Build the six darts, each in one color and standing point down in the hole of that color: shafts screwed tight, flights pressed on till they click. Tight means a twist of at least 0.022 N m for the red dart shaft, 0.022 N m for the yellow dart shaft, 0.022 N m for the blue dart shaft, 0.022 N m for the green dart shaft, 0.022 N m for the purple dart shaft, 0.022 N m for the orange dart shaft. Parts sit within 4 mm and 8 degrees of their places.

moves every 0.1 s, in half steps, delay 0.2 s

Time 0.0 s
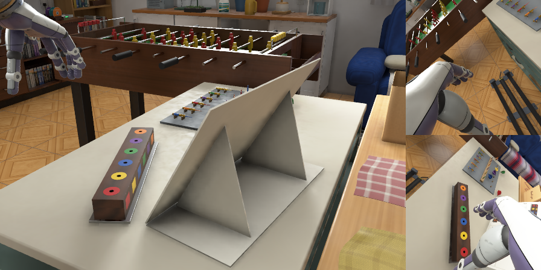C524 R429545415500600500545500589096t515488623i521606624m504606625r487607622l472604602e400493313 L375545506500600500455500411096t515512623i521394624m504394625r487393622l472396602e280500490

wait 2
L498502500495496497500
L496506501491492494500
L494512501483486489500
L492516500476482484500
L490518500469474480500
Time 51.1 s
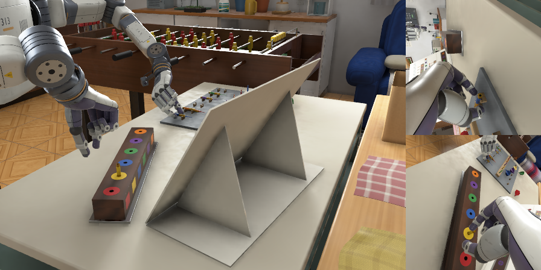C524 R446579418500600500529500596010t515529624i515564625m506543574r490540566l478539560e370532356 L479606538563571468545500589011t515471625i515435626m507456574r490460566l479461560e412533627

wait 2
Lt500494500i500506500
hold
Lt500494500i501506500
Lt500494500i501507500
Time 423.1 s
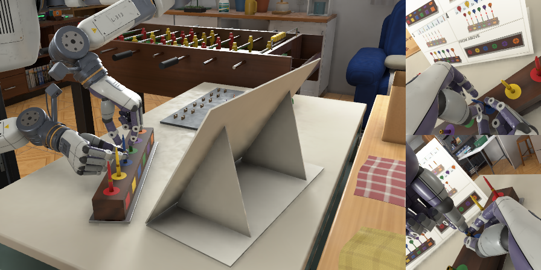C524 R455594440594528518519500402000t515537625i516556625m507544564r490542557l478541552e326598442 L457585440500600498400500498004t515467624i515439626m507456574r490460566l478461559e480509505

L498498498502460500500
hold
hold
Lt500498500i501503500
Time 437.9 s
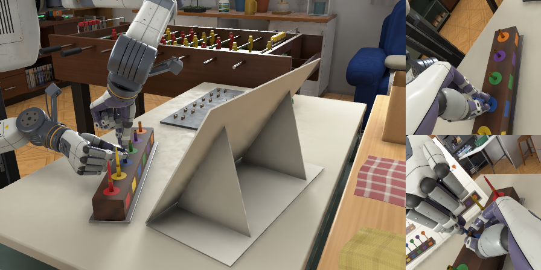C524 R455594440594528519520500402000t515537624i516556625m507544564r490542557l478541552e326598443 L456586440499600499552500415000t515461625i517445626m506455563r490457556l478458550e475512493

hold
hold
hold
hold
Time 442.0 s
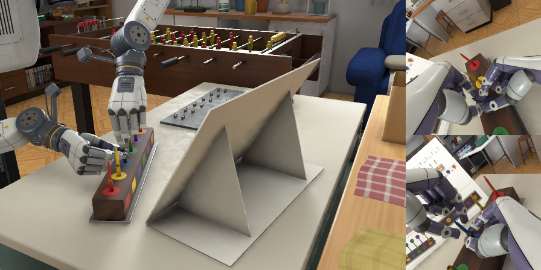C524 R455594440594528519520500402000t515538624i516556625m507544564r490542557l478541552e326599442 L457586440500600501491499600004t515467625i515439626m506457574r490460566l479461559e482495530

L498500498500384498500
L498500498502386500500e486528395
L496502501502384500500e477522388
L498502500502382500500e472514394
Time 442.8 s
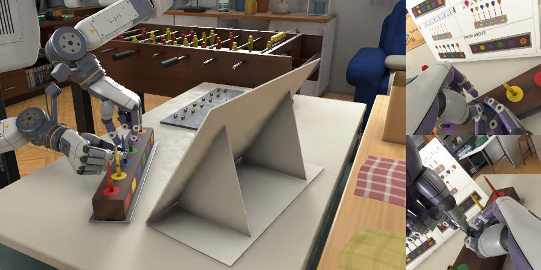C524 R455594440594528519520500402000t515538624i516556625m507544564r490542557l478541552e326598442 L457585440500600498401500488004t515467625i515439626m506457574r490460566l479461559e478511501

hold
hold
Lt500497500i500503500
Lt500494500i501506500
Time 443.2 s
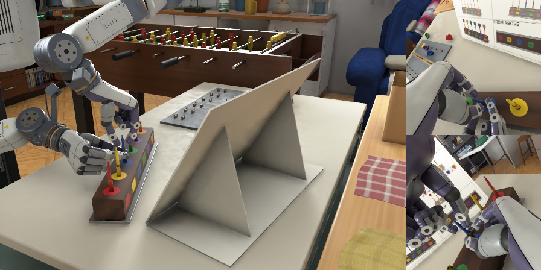C524 R455594440594528519520500402000t515538624i516556625m507544564r490542557l478541552e326598442 L456585440500600499412500452004t515467625i515439626m506457574r490460566l479461559e475509493

hold
Lt500494500i501506500
Lt500498499i500505499
Lt501494498i501506498r500500499l500500499
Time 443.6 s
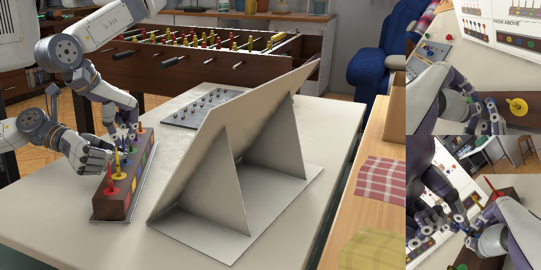C524 R455594440594528519520500402000t515537624i516556625m507544564r490542557l478541552e326598442 L456585440500600500412500452000t515463625i516444626m506457574r490460566l479461559e475509493

Lt501490496i502510496m500500497r500500497l500500497
L502500500500532500500t501488496
L502500500500578500500i502510496m500500497r500500497e513470534
L502500502500608500500i501510496m500500497r500500497l501499498
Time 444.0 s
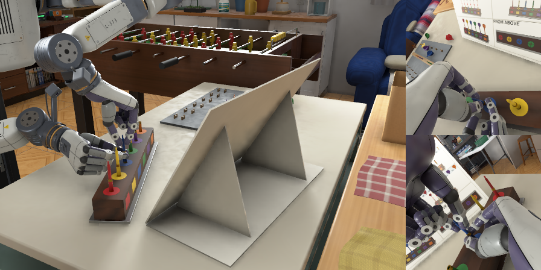C524 R455594440594528519520500402000t515538624i516556625m507544564r490542557l478541552e326598442 L456585440500600500412500453000t515462625i516446626m506457573r490460565l479461558e475509493

L500500502500614500500m500500497l501499498e526462576
L500500500500616500500m500500497r500500497l501499498
L500500500498616500500m500500497r500500497l500500498e520468596
L502500500498618500500
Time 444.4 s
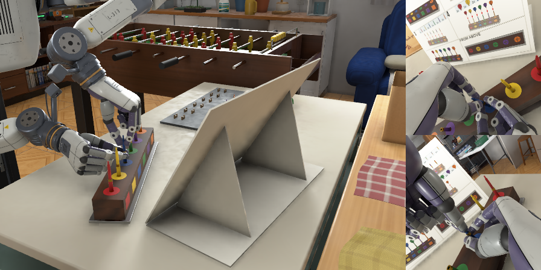C524 R455594440594528519520500402000t516538624i516556625m507544564r490542557l478541552e326599442 L457586440500600500401500516000t515462624i516446625m506457569r490460561l479460555e479503503

L500498500498616500500m500500497r500499497l500500498e510470596
L500500500500612500500
L500500500500608502500e488440531
L500500498498590502500m500499498r499499499l500499499
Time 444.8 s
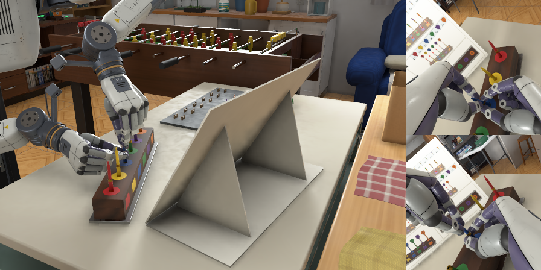C524 R455594440594528519520500402000t516538624i516556625m507544564r490542557l478541552e326598442 L457586440500600500445500583000t515462624i516446625m507457566r490460558l479460553e482497522

L502498498496558501500
L502498500498532500500e483460475
L502500500500522502500m500499499r500498499l500499499e485468475
Rt500506498 L502500500500520502500e488478480
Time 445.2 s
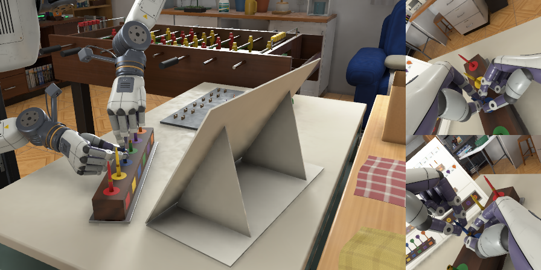C524 R455594440594528519520500402000t515538624i516556625m507544564r490542557l478541552e326598442 L456586440501600500504500600000t515461624i516446625m507456564r490459557l478459552e479485524

L502500500500520500500e496494493
L502500500500520498500
L502500498500522500500e514526518
L500500498500522500500
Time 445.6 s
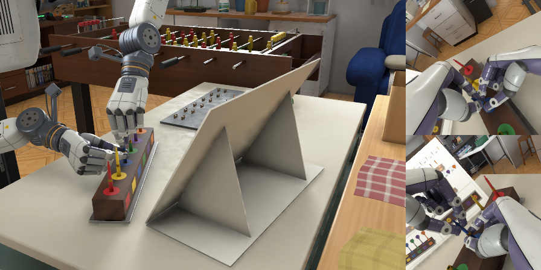C524 R455594440594528519520500402000t515537624i516556625m507544564r490542557l478541552e326599442 L457586440500600500519500598000t515461624i516446625m507455563r490457556l478458551e477480521

L498500500500524500500
L500500502500524500500
L500500500500538500500
L500500500500558500500
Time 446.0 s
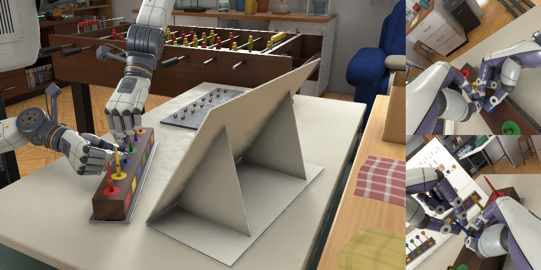C524 R455594440594528519520500402000t515538624i516556625m507544564r490542557l478541552e326598442 L457586440500600500534500594000t515461624i516446625m507455563r490457556l478458551e480489526

L500500500500572500500
L500500500500588500500
L498500498500604500500e498546433
L498500498500614500500
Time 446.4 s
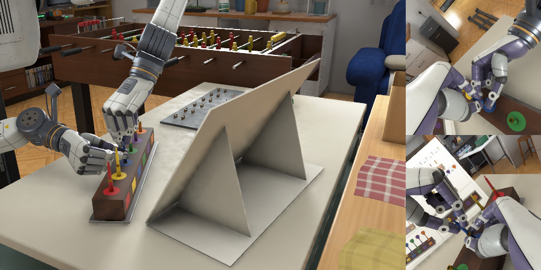C524 R455594440594528519520500402000t515538624i516556625m507544564r490542557l478541552e326598442 L457586440500600500566500575000t515461624i516446625m507455563r490457556l478458551e484505530

L497500496500616500500e485520399
L498500498502618500500
L500500500502618498500e470502396
L500500500502618498500e466488403
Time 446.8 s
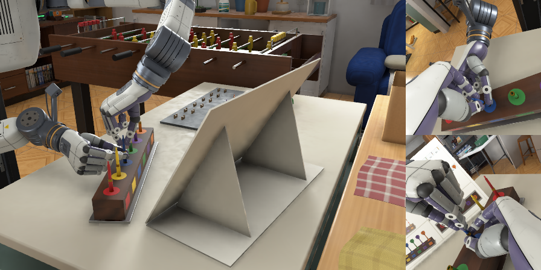C524 R455594440594528519520500402000t515538624i516556625m507544564r490542557l478541552e326599442 L456586440500600499600500508000t515461624i516446625m507455563r490457556l478458551e482514515

L500500500502618498500e463476410
L500500500502618498500
L500498500501618496500e469480441
Re500498500 L500500500501584496500
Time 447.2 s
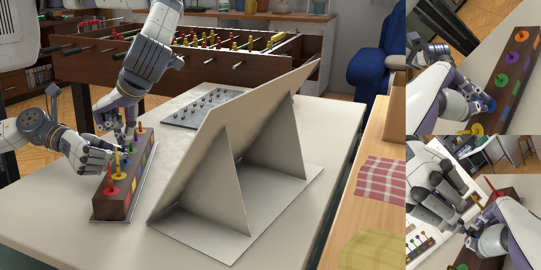C524 R455594440594528519520500402000t515538624i516556625m507544564r490542557l478541552e326599442 L456586440499600499573500432000t515461624i516446625m507455563r490457556l478458551e476513496

L502500500502540498500e488486480
L502502500
L504498499500502498500
L500500500
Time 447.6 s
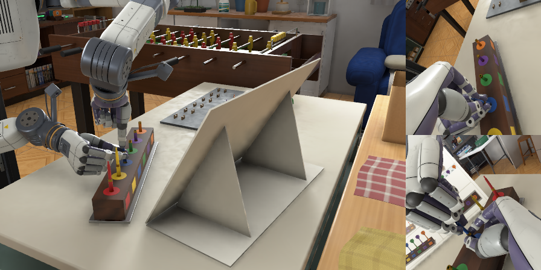C524 R455594440594528519520500402000t515538624i516556625m507544564r490542557l478541552e326598442 L456586440499600500523500403000t515461624i516446625m507455563r490457556l478458551e472510488

Lt502490497i502509497
Lt501496499i501504499
Lt500501500i500499500
Lt499503500i499498500
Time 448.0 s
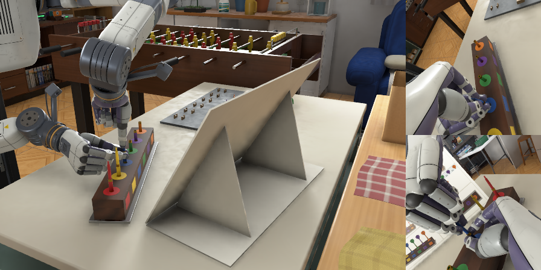C524 R455594440594528519520500402000t515538624i516556625m507544564r490542557l478541552e326598442 L456586440500600500522500403000t515461624i516446625m507455563r490457556l478458551e472509488

Lt500505500i499496500
hold
Li500497500
Li500498500m500500503r500501502l500500502
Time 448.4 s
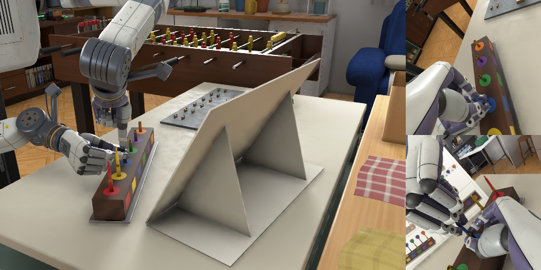C524 R455594440594528519520500402000t515538624i516556625m507544564r490542557l478541552e326598442 L456586440500600500522500403000t515464624i516443626m507455563r490457556l478458551e472509488

Lm500502507r500502506l501502505
Lm500503506r500502504l501504505
L500500500500498500500m500501506r500502507l500502504
Ri501492497 L500500500500470500500m500499504
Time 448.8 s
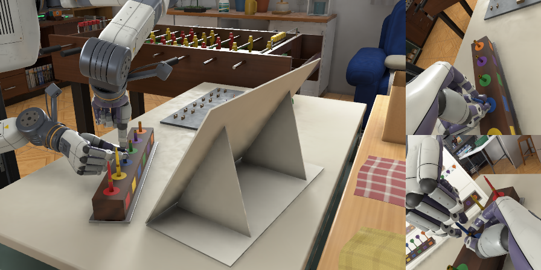C524 R455594440594528519520500402000t515538624i516556625m507544564r490542557l478541552e326598442 L456586440500600500522500403004t515467624i516440626m507455566r490458558l478458553e472509488

L500500500500428500500m499499504r500500505l500500502
L502500500500400500500r500500502e523512542
L502500500500392500500l501500502
L500500500498392500500m500500501e530504567
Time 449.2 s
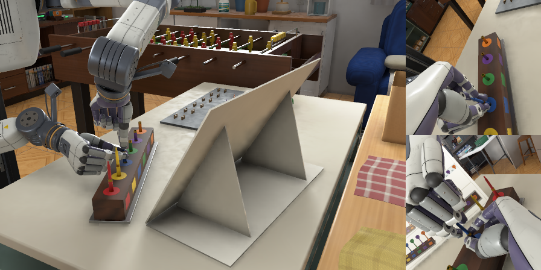C524 R455594440594528519520500402000t515537624i516555625m507544564r490542557l478541552e326598442 L456586440500600500544500410004t515467624i516440626m507456572r490460565l478461557e474511490

L500500500498394500500l501500502
L502498500498392500500l500500501e528498588
L500500500498394502500
L502500500498392502500e519486594
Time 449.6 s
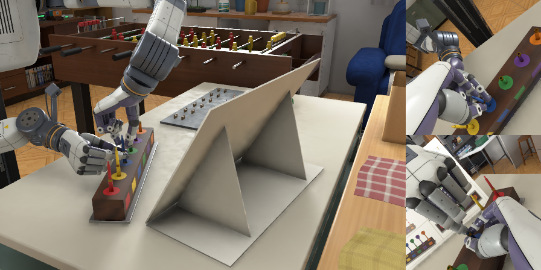C524 R455594440594528519520500402000t515537624i516555625m507544564r490542557l478541552e326598442 L456586440501600500594499466004t515467624i516440626m506456574r490460566l479461559e479512504

L500500502498392500500
L500498502498392500500e507462582
L498498502498394500500
L500498500498416500500
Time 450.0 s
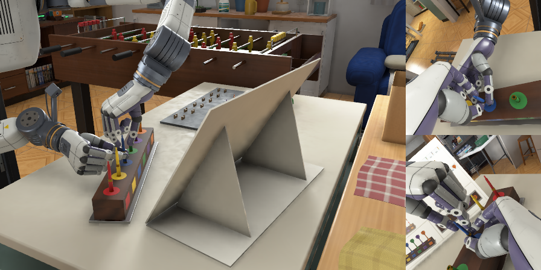C524 R455594440594528519520500402000t515537624i516555625m507544564r490542557l478541552e326598442 L457586440501600501591499540004t515467624i516440626m506456574r490460566l479461559e483510522

L498498500498448500500e495454513
L500500500498470500500
L500500500500478500500
L500500500500478500500e490460484
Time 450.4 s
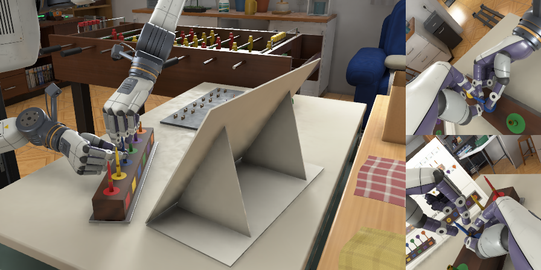C524 R455594440594528519520500402000t515537624i516555625m507544564r490542557l478541552e326598442 L457585440500600500553500584004t515467624i516440626m506456574r490460566l478461559e483500530

L500500500500478498500
L500500500500478498500
L498500500500478500500
L502500500500476500500e476444462
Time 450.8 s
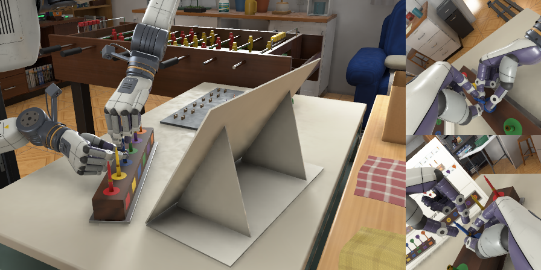C524 R455594440594528519520500402000t515537624i516555625m507544564r490542557l478541552e326598442 L457586440500600500539500592004t515467624i516440626m506456574r490460566l479461559e481492528

L500500502500478500500e482460473
L498500502500478500500e492484489
L498500500500478502500e510518516
L500500498500478500500
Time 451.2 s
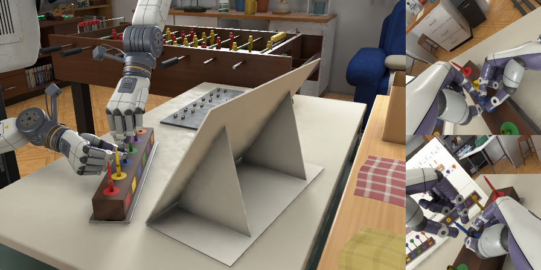C524 R455594440594528519520500402000t515537624i516555625m507544564r490542557l478541552e326599442 L457586440500600500524500597004t515467624i516440626m506456574r490460566l478461559e477481521

L502500500500476500500
L502500502500476500500
L502500500500478500500
L500500500500478500500
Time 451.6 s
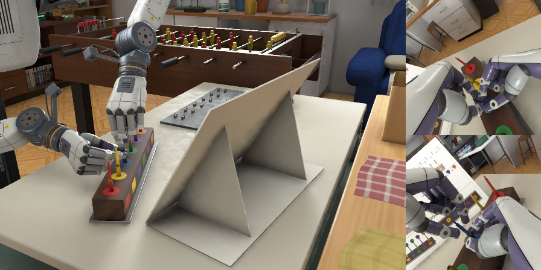C524 R455594440594528519520500402000t515537624i516555625m507544564r490542557l478541552e326598442 L456586440500600500510500599004t515467624i516440626m506456574r490460566l479461559e480488527

Rt502507498i501494498 L500500500500478500500
L500500500500478500500
L500500500500458500500
L500500500500424500500e506546480
